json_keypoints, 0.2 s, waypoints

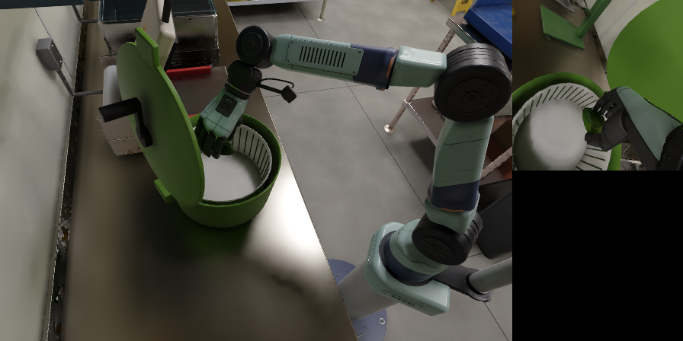R 588 55 211, 16 1 -99, 12 99 3, 45, tips 16 13 124, 21 73 126, 4 72 125, -12 72 122, -27 70 110. Camera 371 454 776, 17 -54 -82, -92 -39 7
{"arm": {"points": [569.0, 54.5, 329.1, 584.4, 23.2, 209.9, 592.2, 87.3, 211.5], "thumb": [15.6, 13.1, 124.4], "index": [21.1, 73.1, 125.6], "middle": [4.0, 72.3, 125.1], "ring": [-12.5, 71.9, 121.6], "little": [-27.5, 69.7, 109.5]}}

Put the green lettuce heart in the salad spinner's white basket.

{"arm": {"points": [593.6, 45.2, 270.2, 608.7, 19.7, 151.2, 616.6, 69.1, 152.2], "thumb": [15.5, 25.3, 123.3], "index": [21.0, 66.8, 124.6], "middle": [4.1, 68.1, 124.1], "ring": [-12.4, 70.5, 120.9], "little": [-27.4, 69.5, 109.5]}}
